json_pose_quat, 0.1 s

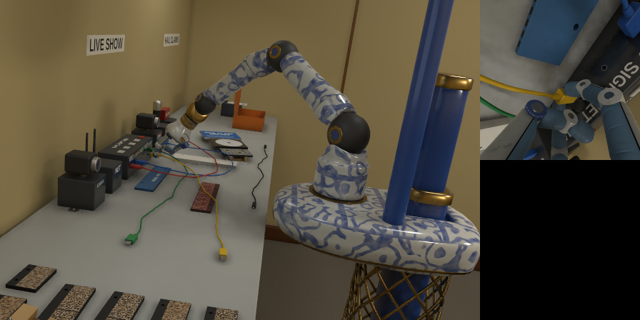R 650 -317 41, 58 1 -81, 81 1 58, 24, tips 0 28 102, 14 6 145, -14 7 144. Base. Camera 248 1265 508, 7 -96 -27, -99 -11 12
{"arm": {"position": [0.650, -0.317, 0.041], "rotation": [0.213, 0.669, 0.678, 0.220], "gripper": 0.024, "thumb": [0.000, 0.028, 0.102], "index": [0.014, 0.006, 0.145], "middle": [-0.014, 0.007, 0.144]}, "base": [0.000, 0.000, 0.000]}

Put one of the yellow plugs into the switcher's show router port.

{"arm": {"position": [0.651, -0.316, 0.041], "gripper": 0.009, "index": [0.002, 0.004, 0.139], "middle": [-0.003, 0.006, 0.140]}}
